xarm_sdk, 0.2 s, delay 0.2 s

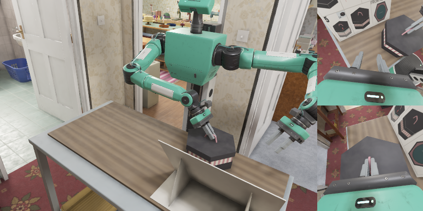R 479 359 139, 6 71 -71, 100 -9 0, 6. L 463 608 194, 49 -42 -77, -65 -76 0, 42. Base. Camera 1329 638 753, -72 -50 -48, -59 81 4
right.set_servo_cartesian([479.0, 359.3, 138.5, -179.8, -45.2, 84.7])
right.set_gripper_position(46)
left.set_servo_cartesian([463.1, 608.0, 194.2, 179.9, -39.9, -40.3])
left.set_gripper_position(326)
base.move(0.0, 0.0, 0.0)

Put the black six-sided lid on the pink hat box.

right.set_servo_cartesian([479.2, 359.3, 134.3, -179.7, -45.1, 84.7])
right.set_gripper_position(301)
left.set_servo_cartesian([464.0, 608.5, 193.4, 179.9, -39.9, -40.2])
base.move(0.0, -0.1, 0.0)
